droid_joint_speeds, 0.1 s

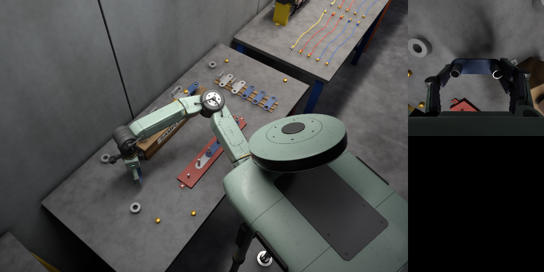R joints 12 111 -84 101 -69 92 21, 594 322 72, 1 0 -100, 94 -35 1, 92. Torso joints 596. Base. Camera -113 471 1259, 47 -33 -81, -58 -82 0

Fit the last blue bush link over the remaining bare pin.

[0.44, -0.04, 0.36, 0.58, 0.07, 0.15, 0.98, 0.32, -0.009, 0.000, 0.000, 0.00]
